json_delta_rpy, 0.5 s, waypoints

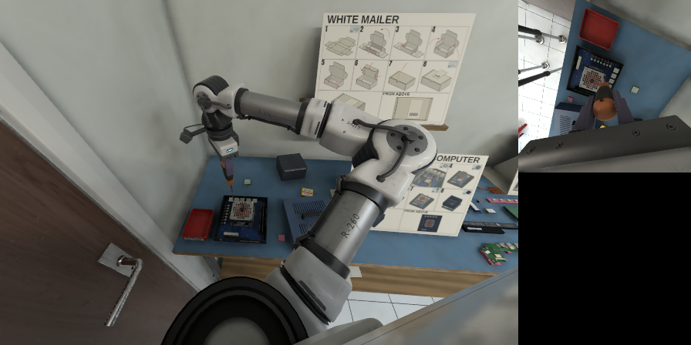R 653 -37 249, 0 -1 -100, 97 25 0, 31. Base. Head -16 45. Camera 248 -23 621, 68 -20 -71, -28 -96 0

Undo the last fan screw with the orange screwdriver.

{"arm": {"position": {"x": 2.8, "y": -1.8, "z": -0.5}, "rotation": {"roll": 0.3, "pitch": -0.7, "yaw": -67.2}, "grip": 0.20}, "base": {"forward": -0.1, "left": 0.0, "turn_left": 0.0}, "head": {"pan": 0.1, "tilt": 0.0}}
